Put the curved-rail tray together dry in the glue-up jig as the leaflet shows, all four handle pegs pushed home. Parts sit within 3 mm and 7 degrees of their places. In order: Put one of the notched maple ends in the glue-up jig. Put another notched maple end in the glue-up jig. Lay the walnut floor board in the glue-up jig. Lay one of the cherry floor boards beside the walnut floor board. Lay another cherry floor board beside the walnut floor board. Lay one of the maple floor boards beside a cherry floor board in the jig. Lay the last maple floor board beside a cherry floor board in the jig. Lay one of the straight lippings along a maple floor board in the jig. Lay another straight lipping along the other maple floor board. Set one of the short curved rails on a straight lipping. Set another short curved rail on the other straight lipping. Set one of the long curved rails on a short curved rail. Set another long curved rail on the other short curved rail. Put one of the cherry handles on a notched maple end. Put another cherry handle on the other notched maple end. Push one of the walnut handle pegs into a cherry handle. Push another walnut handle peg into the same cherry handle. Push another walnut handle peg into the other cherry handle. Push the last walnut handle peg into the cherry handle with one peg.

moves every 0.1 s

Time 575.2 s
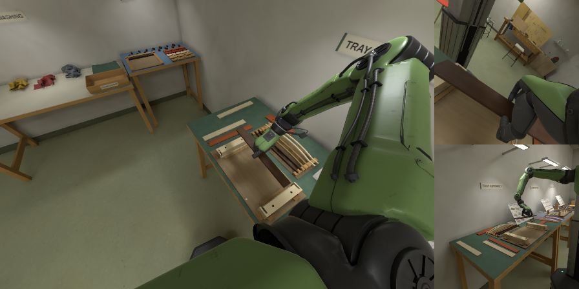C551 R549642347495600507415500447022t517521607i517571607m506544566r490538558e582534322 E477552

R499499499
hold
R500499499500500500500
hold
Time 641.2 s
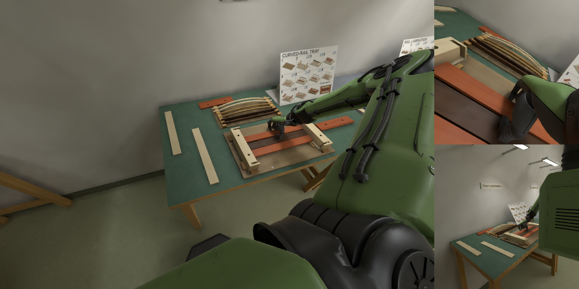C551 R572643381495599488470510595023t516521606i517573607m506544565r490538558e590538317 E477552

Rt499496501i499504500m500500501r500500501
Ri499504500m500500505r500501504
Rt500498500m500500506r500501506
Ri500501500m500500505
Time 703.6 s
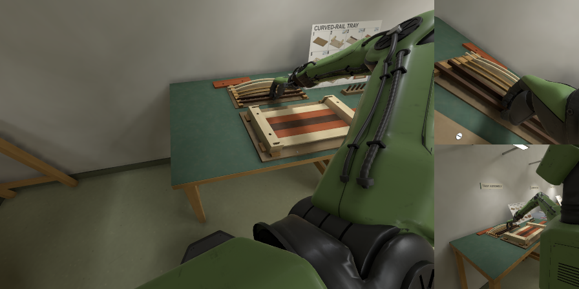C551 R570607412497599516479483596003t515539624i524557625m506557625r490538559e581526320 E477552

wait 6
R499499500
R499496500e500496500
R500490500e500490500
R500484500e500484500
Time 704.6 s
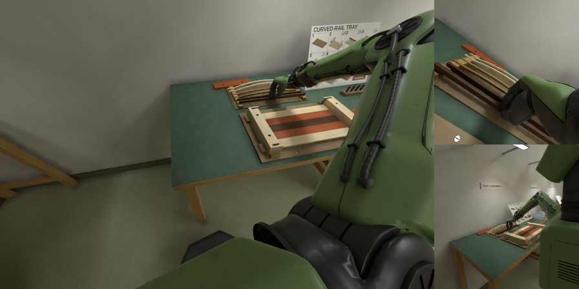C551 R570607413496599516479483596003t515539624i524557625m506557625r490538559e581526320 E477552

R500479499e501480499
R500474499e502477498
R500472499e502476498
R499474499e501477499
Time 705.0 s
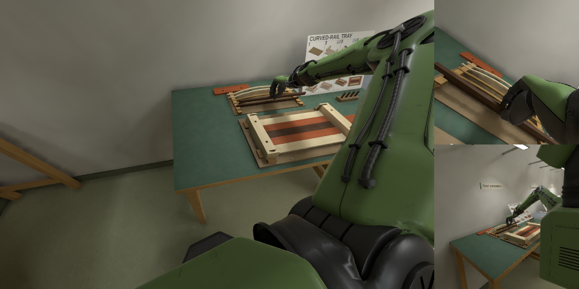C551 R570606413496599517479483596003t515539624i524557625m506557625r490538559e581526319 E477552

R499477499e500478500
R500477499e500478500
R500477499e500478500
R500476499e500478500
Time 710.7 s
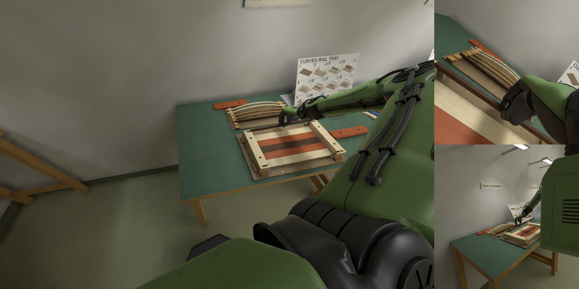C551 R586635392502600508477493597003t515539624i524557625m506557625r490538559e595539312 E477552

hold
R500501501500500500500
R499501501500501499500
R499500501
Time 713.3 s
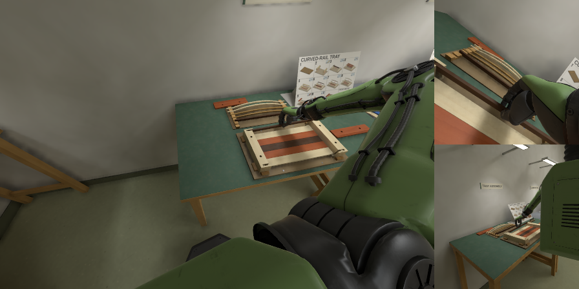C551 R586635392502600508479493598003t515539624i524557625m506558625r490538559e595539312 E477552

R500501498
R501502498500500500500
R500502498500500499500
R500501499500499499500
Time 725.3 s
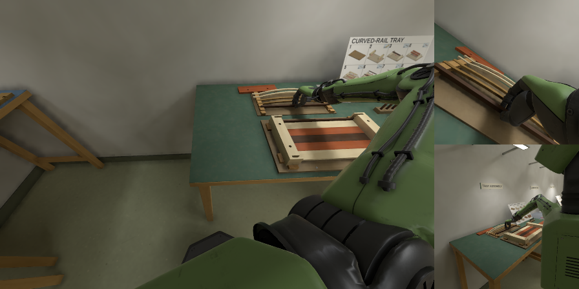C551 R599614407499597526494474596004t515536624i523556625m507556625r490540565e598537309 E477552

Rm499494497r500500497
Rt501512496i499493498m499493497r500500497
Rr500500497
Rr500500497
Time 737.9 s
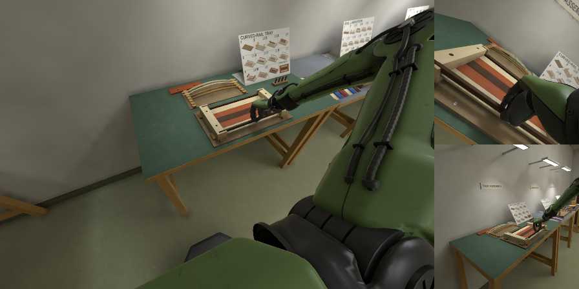C551 R546622388498600509455491589003t515537624i523556625m506555625r490538559e582523318 E477552

R500500500
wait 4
R500500500
hold
hold
R500502500
R500506500
R500509500e499508501
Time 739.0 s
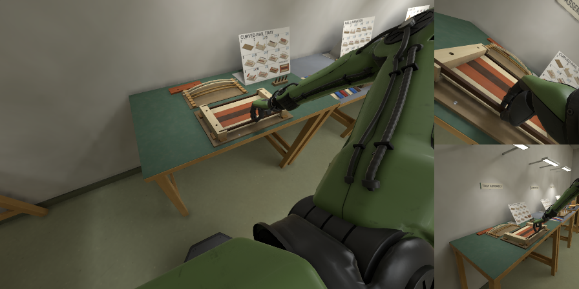C551 R546622388498600509455491589003t515537624i523556625m506555625r490538559e582524318 E477552

R500507500e498506501
hold
hold
hold
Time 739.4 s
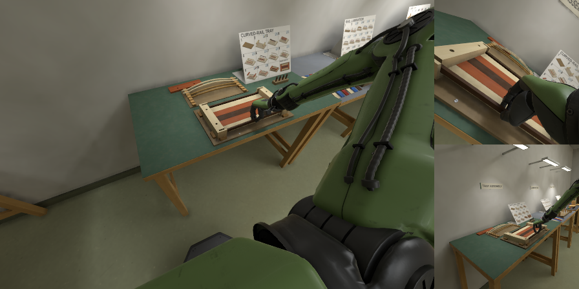C551 R546622388499600509455491589003t515537624i523556625m506555625r490538559e582523319 E477552

hold
hold
R498500500499500500500
R497501499
hold
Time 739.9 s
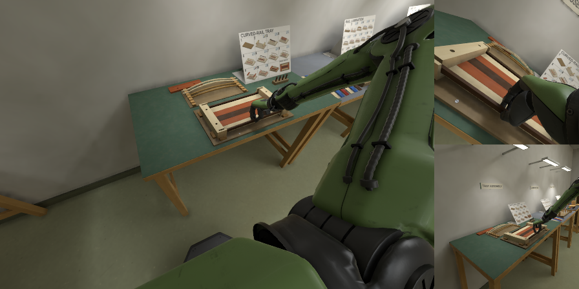C551 R545623388499600508455492589003t515537624i523555625m506555625r490538559e581523319 E477552

hold
hold
R499501499
R499504499e500504500
R499507500e500506500
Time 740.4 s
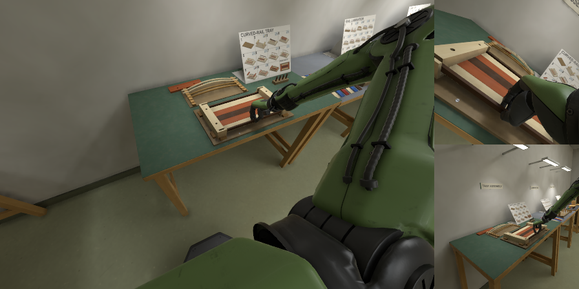C551 R545623388499600508455492589003t515537624i523555625m506555625r490538559e581523319 E477551

hold
hold
R499499499
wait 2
Rt501507498i499496499m500496498
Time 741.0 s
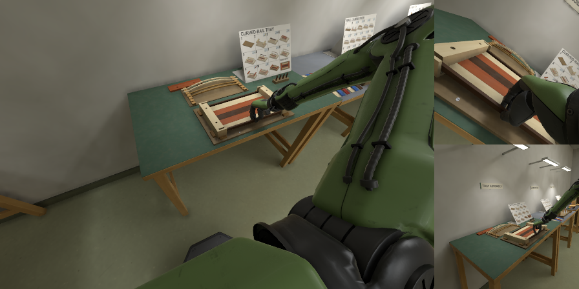C551 R545623388499600508455492589003t515537624i523555625m506555625r490538559e581523319 E477552

Rt500501500i500499500m500499500
Rt500499500i500501500m500501500
Rt500498500i500503500m500503500
Rt500497500i500504500m500504500
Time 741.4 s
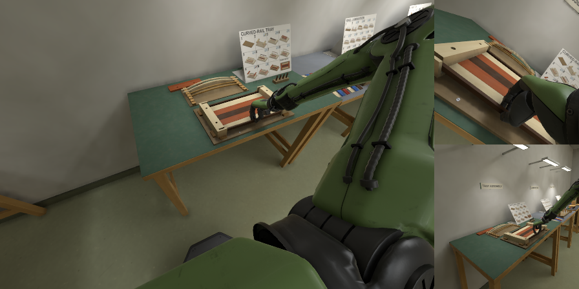C551 R545623388499600508455492589007t514535624i523557626m506557626r490538559e581523319 E477552

Rm500503500
Rt500499500i500503500m500503500r500501503
Rt501500500r500501505
Rt501500500
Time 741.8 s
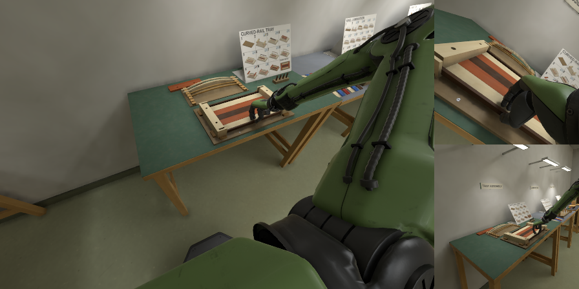C551 R545623388499600508455492589013t514533624i523561626m506561626r490539562e581523319 E477552

Rr500501504
hold
hold
R500499500
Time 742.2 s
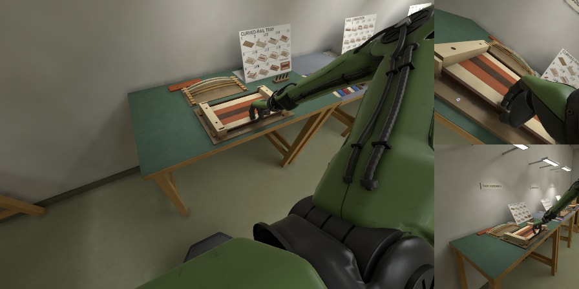C551 R545623388499600508455492589013t515533624i523561626m506561626r490540566e581523319 E477552

R500493500e500493500
R500484500e500484500
R500478499e500479500
R500478499e500478500
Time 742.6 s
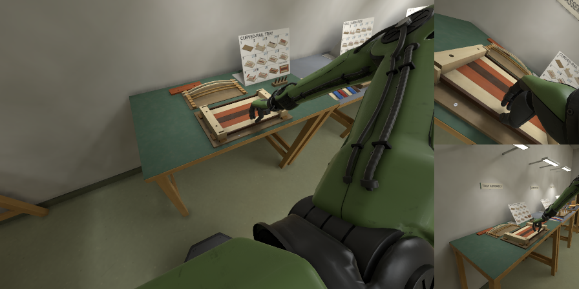C551 R545622388499600508454492589013t515533624i523561626m506561626r490540566e581523319 E477552

R500483499e499482501
R500491500e499490501
hold
hold
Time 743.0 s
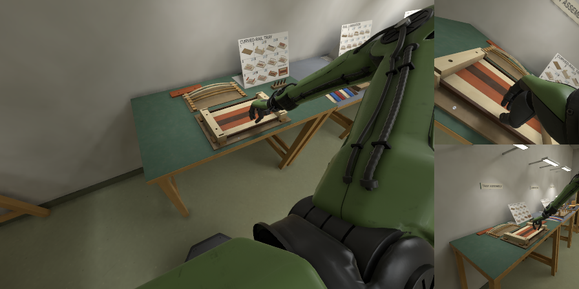C551 R545623388499600508455492589013t515533624i523561626m506561626r490540566e581523319 E477551

hold
hold
B502500503
B510500514
B524501531
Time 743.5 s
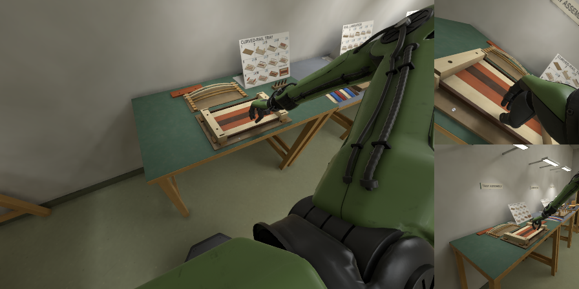C551 R545622388498600508455492589013t515533624i523561626m506561626r490540566e580523320 E477552

R497502503499500500500 B537502549
R495503505 B546503562
R495502503 B552503567
B553504568
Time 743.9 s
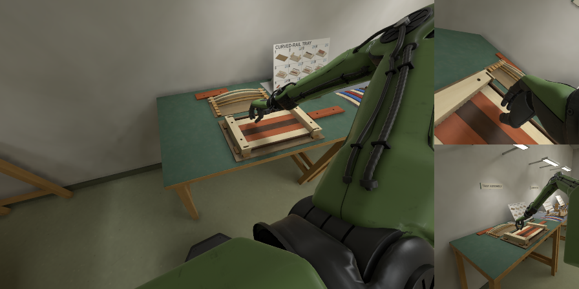C551 R545623388498600507455493589013t515533624i523561626m506561626r490540566e580523319 E477552

B549503565
B542503555
B532502541
R502498498 B519501523
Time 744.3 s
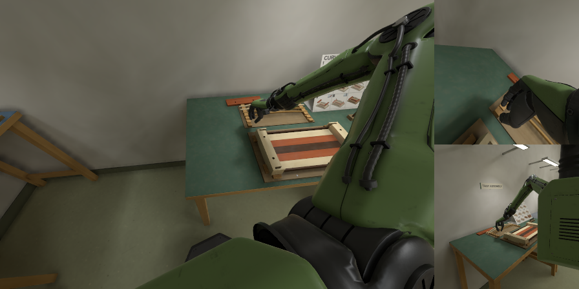C551 R545623388499600507455493589013t515533624i523561626m506561626r490540566e581523318 E477551

R503498497
R504498496
hold
hold
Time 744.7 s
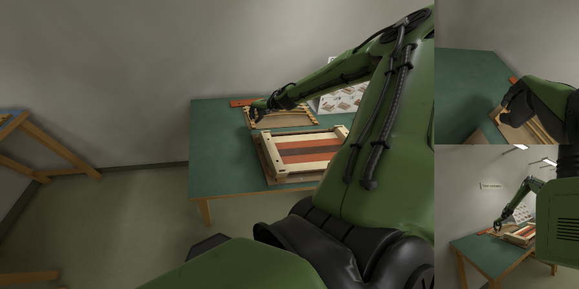C551 R545623388498600507455493589013t515533624i523561626m506561626r490540566e580523320 E477552

hold
hold
hold
R513500506501503500500
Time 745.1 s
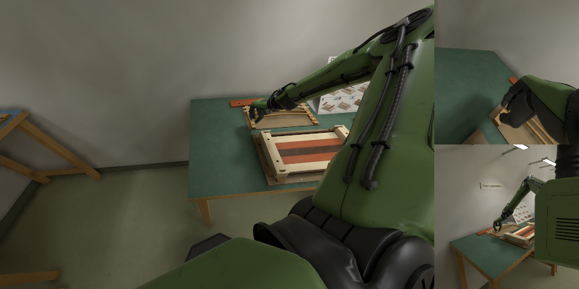C551 R545623388499600507455493589013t515533624i523561626m506561626r490540566e581523319 E477552

R526501515501506501500
R536500520502508501500
R541497523502510501500
R542494523502510501500
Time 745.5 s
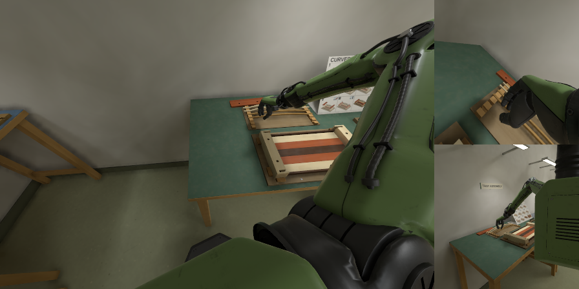C551 R557623395498600510463490592013t515533624i523561626m506561626r490540566e585527318 E477552

R542490523503510501500
R541487523503510501500
R540484523502510501500
R539481523502510501500
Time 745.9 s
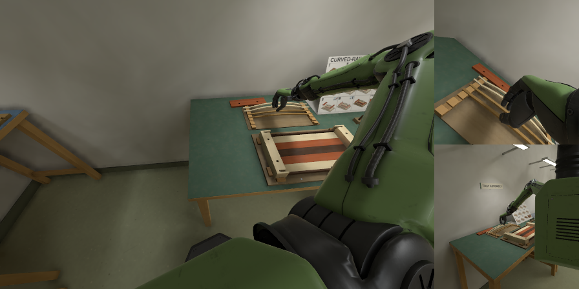C551 R575618405497599513478486597013t515533624i523561626m506561626r490540566e587530317 E477552

R536479521502509500500
R526482515502506500500
R516488510501504500500
R508495505
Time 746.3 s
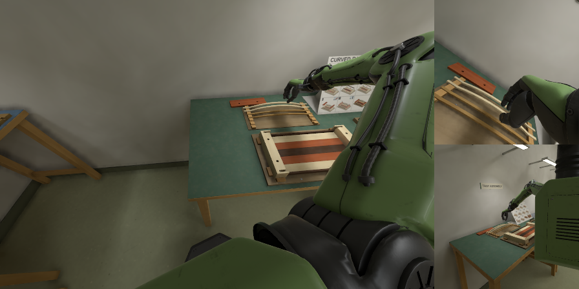C551 R589609413498599516489484598013t515533624i523561626m506561626r490540566e586531318 E477552

hold
hold
hold
hold
R499504500e501504500
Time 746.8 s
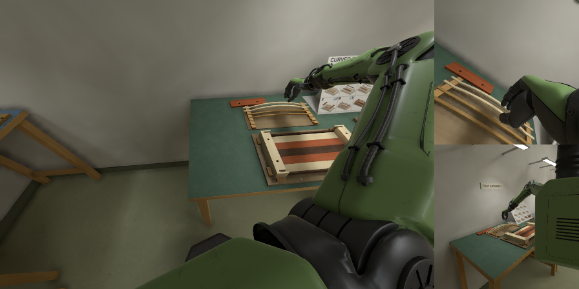C551 R590609413498599516490484598013t515533624i523561626m506561626r490540566e586531318 E477552

R499512500e501512500
R500520500e500520500
R501526501e499523501
R501529501e499524501
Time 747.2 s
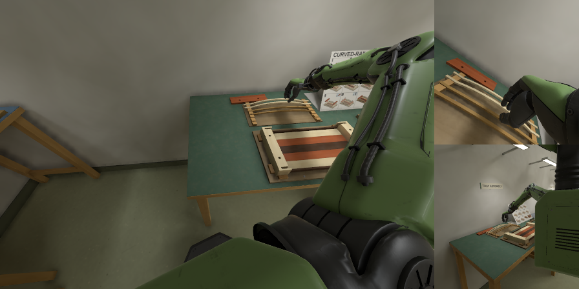C551 R590610413499599516490484598013t515533624i523561626m506561626r490540566e586532318 E477552

R500526501501500500500e499523501
R499523501e500522500
R500519500e501521499
R500513500e501518499
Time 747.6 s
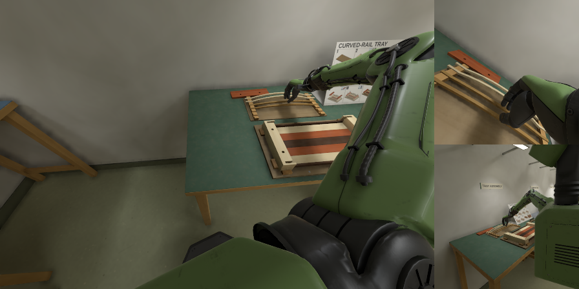C551 R590610413499599517490483598013t515533624i523561626m506561626r490540566e586532318 E477552

hold
R500500500
hold
hold
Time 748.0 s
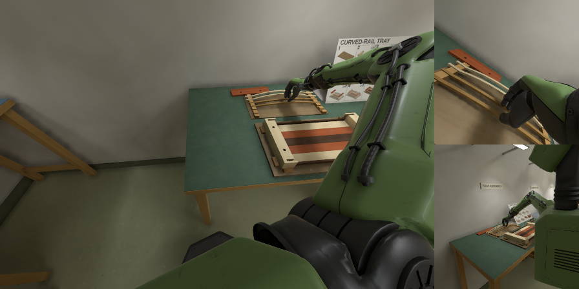C551 R590609413499599517490483598013t515533624i523561626m506561626r490540566e586531318 E477552

hold
R500502500
R499506500e500507500
R499513500e500514500
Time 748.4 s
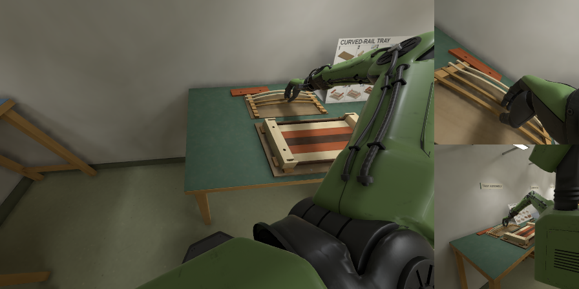C551 R590609413499599517490483598013t515533624i523561626m506561626r490540566e586531318 E477551

R500517501e500518500
R501513501e499514500
hold
R499500499
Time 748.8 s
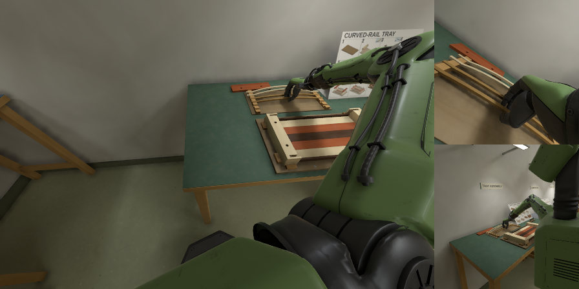C551 R590609413499599517490483598013t515533624i523561626m506561626r490540566e586531318 E477552

hold
hold
hold
Rt500504501i500494500m500494500
hold
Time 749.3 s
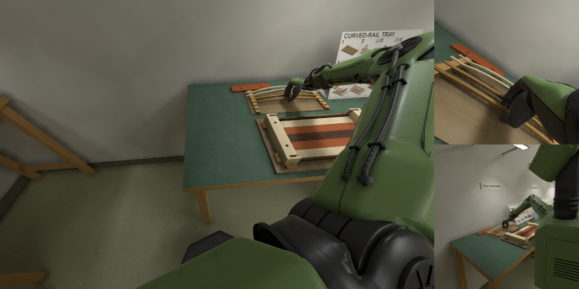C551 R590609413499599517490483598013t515533624i523561626m506561626r490540566e586531318 E477552

Rt500505500i500494500m500494500
R500500500t500505499i500494499m500499499
Rt500506498i500497499m500497498
Rt501512496i499495498m500494497r500501498
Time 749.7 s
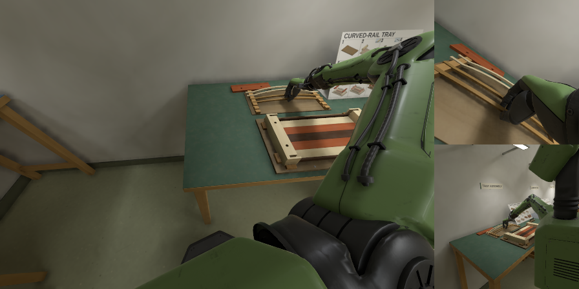C551 R590609413499599517490483598005t515536625i524556626m506556626r490540566e586531318 E477552

Rt501516494i498493497m500492497r500500497
Ri498492497r500500497
Rm499492496r500500497
Rr500500497
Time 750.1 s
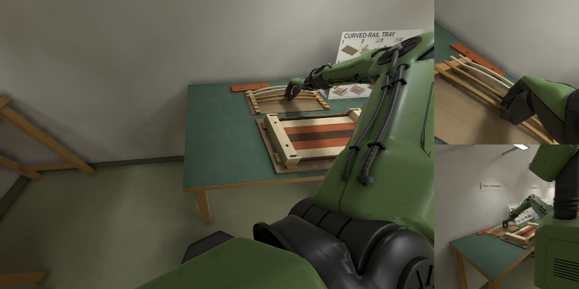C551 R590609413499599517490483598003t515538624i524556626m507556626r490540563e586531318 E477552

Rr500500497
hold
Rt502514495r500501497
Rr500498499
Rm499494497
hold
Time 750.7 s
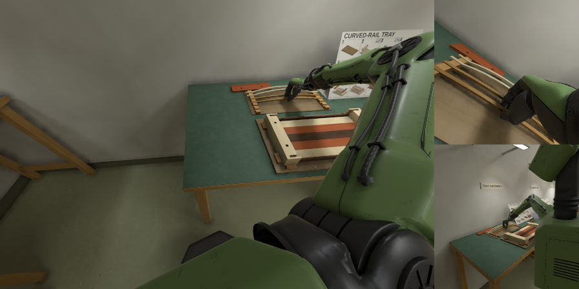C551 R590609413499599517490483598003t515538624i524556626m506556626r490539558e586531318 E477552

Rr500499500
hold
Rt501514495
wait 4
R500499500
R500496500e500496500
R500489500e500490500
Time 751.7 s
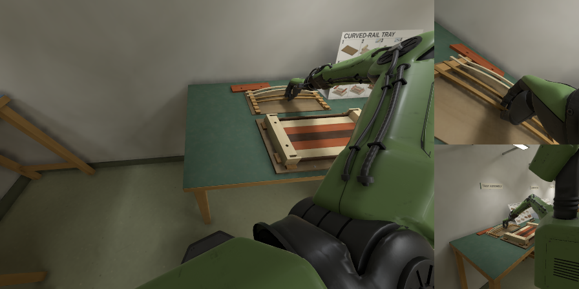C551 R590609413499599517490483598003t515538624i524556626m506556626r490538558e586531318 E477552

R499482499e500483500
R499476499e500478500
R499472499e501476499
R500473499e501477499
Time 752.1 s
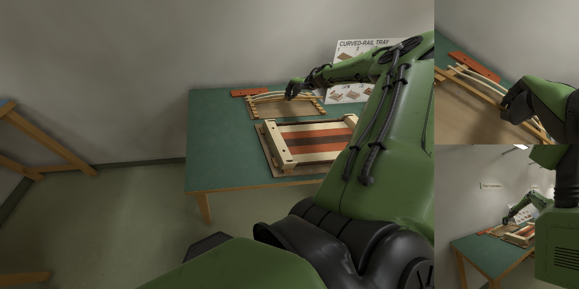C551 R590608414498599517490483598003t515538624i524556626m506556626r490538558e586531318 E477552

R500476499e500478500
R500476499e500478500
R499476499e500478500
R499476499e500478500
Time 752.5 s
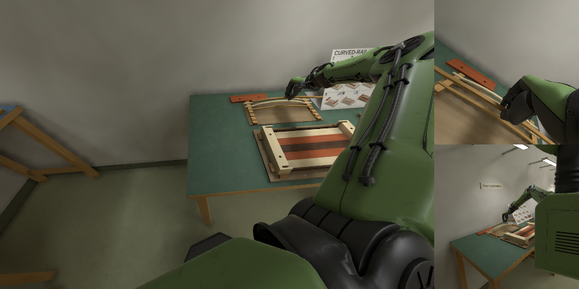C551 R590608414498599517489483598003t515538624i524556626m506556626r490538558e587531318 E477552

R499478499e500478500
R500477499e500478500
R500477499e500478500
R499480499e499479501
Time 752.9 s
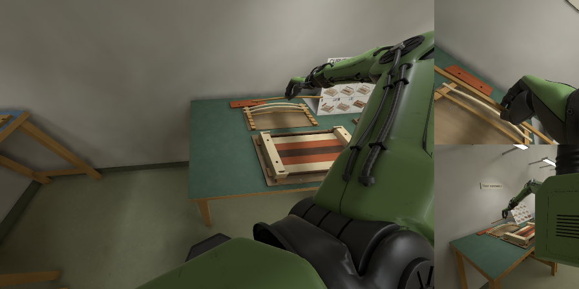C551 R590608414498599517490483598003t515538624i524556626m506556626r490538558e586531318 E477552

R499486499e499482501
R499493499e499491501
hold
R501500501
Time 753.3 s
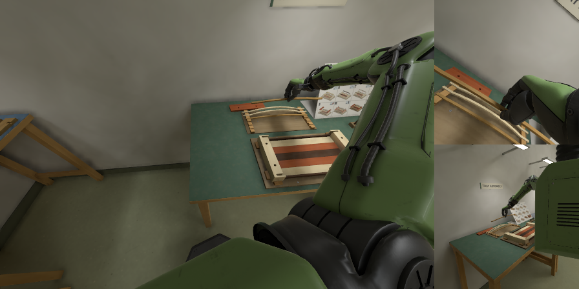C551 R590609413499599517490483598003t515538624i524556626m506556626r490538558e586532318 E477551

hold
hold
hold
B493500501
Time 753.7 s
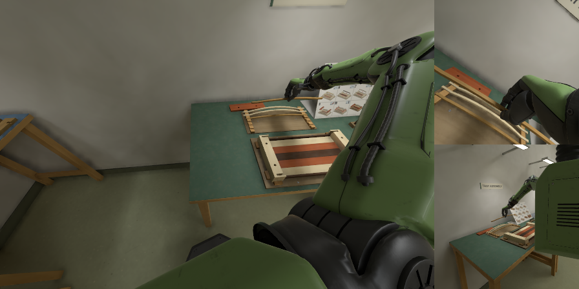C551 R590609413499599517490483598003t515538624i524556626m506556626r490538558e586531318 E477552

B479500504
B463499511
B453499519
B449498519
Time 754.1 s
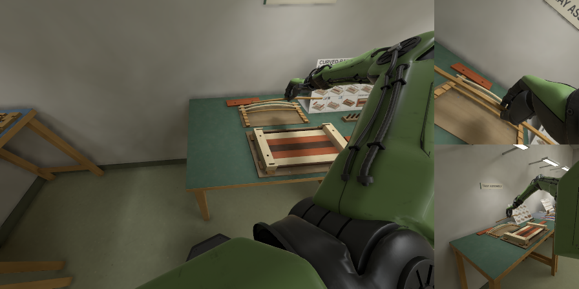C551 R590609414499599517490483598003t515538624i524556626m506556626r490538558e585532321 E477552

B452498518
B461498515
B477498509
hold
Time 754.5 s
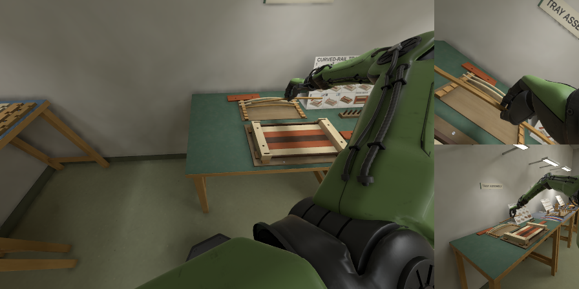C551 R590609414498598517490483598003t515538624i524556626m506556626r490538558e586532320 E477552

hold
hold
hold
hold
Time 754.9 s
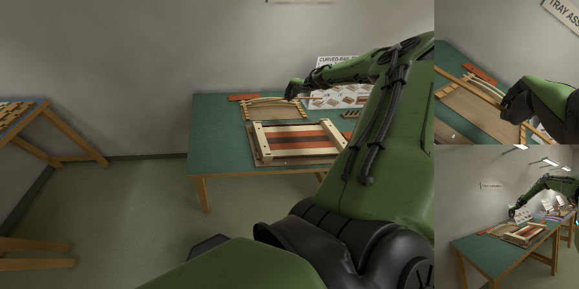C551 R590609413499599517490483598003t515538624i524556626m506556626r490538558e586531318 E477552

hold
hold
hold
hold
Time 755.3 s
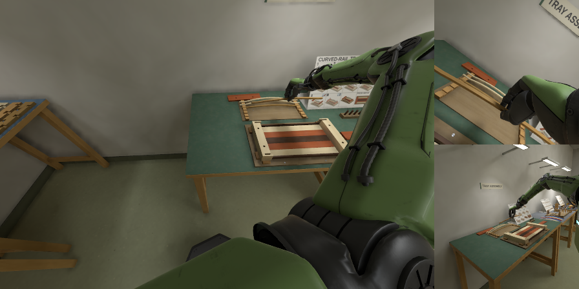C551 R590609413499599517490483598003t515538624i524556626m506556626r490538558e586531318 E477552

hold
R504508495499500500500 B500500500
R508518490498501499500
R512525486498502499500
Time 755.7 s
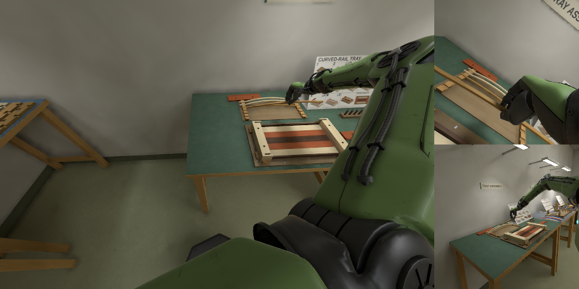C551 R592614411500599515491485598003t515538624i524556626m506556626r490538558e587533318 E477552

R514527484498502498500
R515528482497502498500
R514527482497502498500
R511520486497501498500
